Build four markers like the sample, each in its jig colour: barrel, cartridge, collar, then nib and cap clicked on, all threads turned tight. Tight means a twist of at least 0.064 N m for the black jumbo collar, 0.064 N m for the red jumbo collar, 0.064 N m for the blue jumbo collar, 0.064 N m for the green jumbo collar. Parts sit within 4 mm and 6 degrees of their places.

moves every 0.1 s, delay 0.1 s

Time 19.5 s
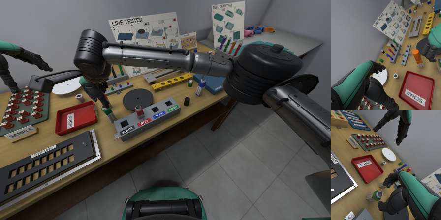C551 R444574323500600500423500563047t515516624i524577625m507578625r490540566l479539559e548532302 L395555329500600500484500401096t515512623i521394624m504394625r487393622l472396602e375528225

hold
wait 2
R500507500
R500514499500501500500
R500520499
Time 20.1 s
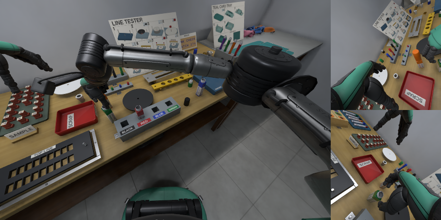C551 R444576323500600500423500564047t515516624i524577625m507578625r490540566l479539559e549533302 L395555329500600500484500401096t515512623i521394624m504394625r487393622l472396602e375528225

R500523499e500508500
R500521500
R500516500
R500509499
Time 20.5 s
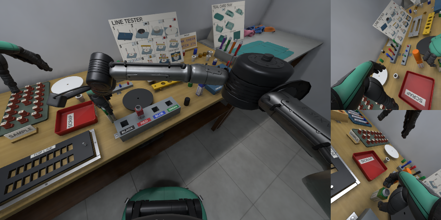C552 R444584323500600500423500564047t515516624i524577625m507578625r490540566l479539559e549536302 L395555329500600500484500401096t515512623i521394624m504394625r487393622l472396602e375528225

hold
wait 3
Rt500503500i500498500m499498500
Rt500505500i500496500m499496500
Rm500496500
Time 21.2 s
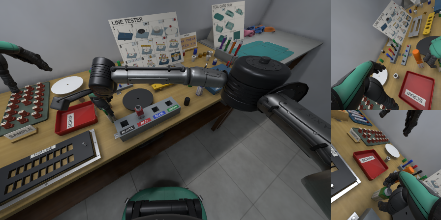C552 R444586322500600500423500564045t515517624i524576625m506577625r490540566l479539559e549538302 L395555329500600500484500401096t515512623i521394624m504394625r487393622l472396602e375528225

Rt500505500i500496500m500496500
Rt500504500i500497500m500496500
Rt500504500i500497500m500496500
Rt500504500i500497500m500496500
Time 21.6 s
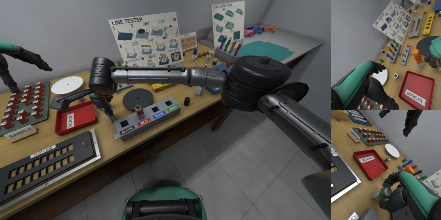C551 R444586322500600500423500564034t515522624i524572625m506572625r490540566l479539559e549538302 L395555329500600500484500401096t515512623i521394624m504394625r487393622l472396602e375528225

Rt500504500i500497500m500496500
Rt500504500i500497500m500496500
Rt500504500i500497501m500496501
Rt500504500i500497501m500496501
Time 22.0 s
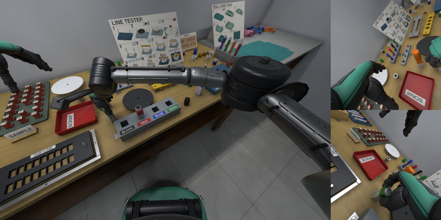C551 R444586322500600500423500564026t515527624i524568625m506567625r490540566l479539559e549538302 L395555329500600500484500401096t515512623i521394624m504394625r487393622l472396602e375528225

Rt500499500i500496500m500498500
Rt500499500i500494500m500500499
Rt500505499i500498500m500497499
Rt501514497i499497499m500494498r500500498l500501498
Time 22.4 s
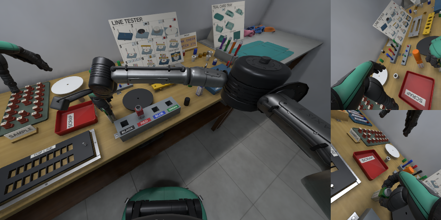C551 R444586322500600500423500564024t515526625i524564626m506565625r490540566l479539559e549538302 L395555329500600500484500401096t515512623i521394624m504394625r487393622l472396602e375528225

Rt502520494i499494497m500491497r500500497l501500497
Rt502519494i499492497
Rm499490497r500500497l501501498
R500498500m499490496r500500497l501501498
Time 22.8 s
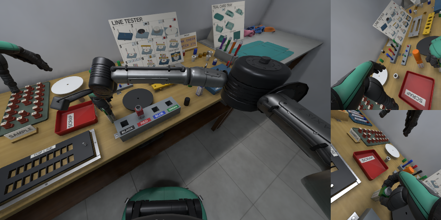C551 R444586322500600500423500564021t515529624i524565625m507565625r490540563l479539557e549538302 L395555329500600500484500401096t515512623i521394624m504394625r487393622l472396602e375528225

R501491500l500500498
R502482501500501500500r500500497l500500498
R510472503500502500500
R520466505500503500500r500501497l500501498
